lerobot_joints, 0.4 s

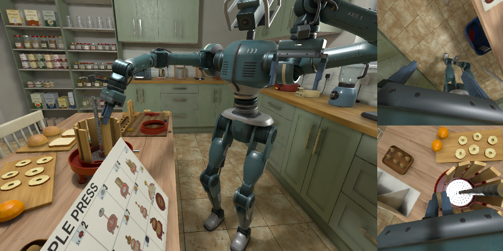R joints 92 24 -101 54 -99 60 -143, 708 -212 258, 47 -2 -88, -4 -100 1, 10. L joints 126 73 -97 122 114 -107 52, 329 307 420, 0 0 -100, 0 -100 0, 110. Torso joints 466. Base. Camera 960 465 490, -68 -64 -35, -69 72 2
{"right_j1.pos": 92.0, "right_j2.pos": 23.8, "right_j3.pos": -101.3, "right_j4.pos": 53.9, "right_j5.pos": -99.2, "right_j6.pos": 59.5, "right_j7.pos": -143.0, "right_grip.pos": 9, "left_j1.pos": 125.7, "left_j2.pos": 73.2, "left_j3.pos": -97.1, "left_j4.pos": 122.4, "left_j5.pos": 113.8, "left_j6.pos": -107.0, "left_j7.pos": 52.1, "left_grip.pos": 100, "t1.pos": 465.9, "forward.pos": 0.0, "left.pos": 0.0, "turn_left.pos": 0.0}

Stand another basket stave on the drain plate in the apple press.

{"right_j1.pos": 91.3, "right_j2.pos": 23.5, "right_j3.pos": -101.0, "right_j4.pos": 52.7, "right_j5.pos": -98.5, "right_j6.pos": 59.4, "right_j7.pos": -144.0, "right_grip.pos": 0, "left_j1.pos": 125.7, "left_j2.pos": 73.2, "left_j3.pos": -97.1, "left_j4.pos": 122.4, "left_j5.pos": 113.8, "left_j6.pos": -107.0, "left_j7.pos": 52.1, "left_grip.pos": 100, "t1.pos": 465.9, "forward.pos": 0.0, "left.pos": 0.0, "turn_left.pos": 0.0}
